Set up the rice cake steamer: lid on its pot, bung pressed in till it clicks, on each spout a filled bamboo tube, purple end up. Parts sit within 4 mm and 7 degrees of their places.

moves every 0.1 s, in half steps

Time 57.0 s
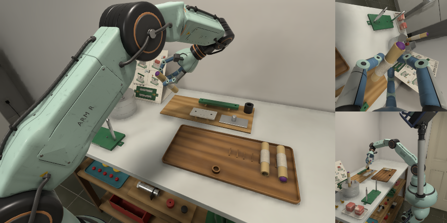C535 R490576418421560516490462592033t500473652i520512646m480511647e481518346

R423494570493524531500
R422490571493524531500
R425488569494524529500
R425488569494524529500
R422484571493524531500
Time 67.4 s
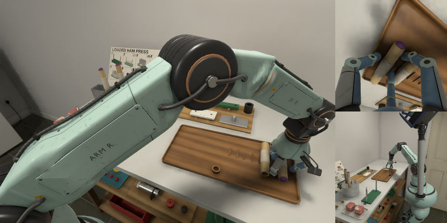C535 R584633345504600508409500540052t500466647i530517646m471517646e508529318

hold
Rt500505502i495497500m505497500
Rt500505502i495497500m505497500
Rt500505501i496498500m505497500
Rt500507500m505497500
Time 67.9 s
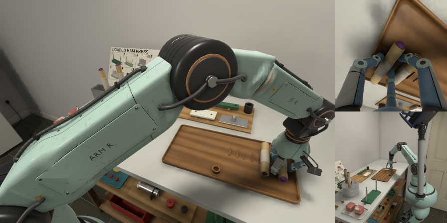C535 R584633345504600508408500540037t500473650i523513647m478514647e508529318

Rt500507500i497498500m505496500
Rt500507500i496497500m505495499
Rt500508499i495496499m504494498
Rt500510498i496495498m503493497
Ri497495498m501493498
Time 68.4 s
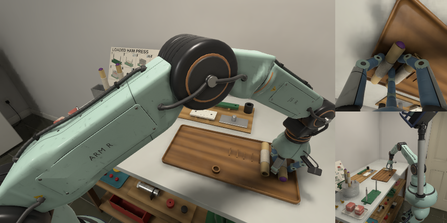C535 R584632345504600508408500540033t500474652i520513647m480513647e508528318

Ri499494498m499492498
R500500500
R500484500500504506500
R499462501497508511500
R493438507495512515500
